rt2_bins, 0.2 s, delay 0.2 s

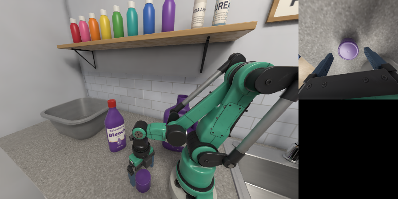R 162 49 63, -1 0 -100, -33 -94 1, 76. Camera 39 256 427, 40 -85 -35, -91 -42 0

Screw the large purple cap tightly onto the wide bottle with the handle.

0 128 128 118 128 128 152 0
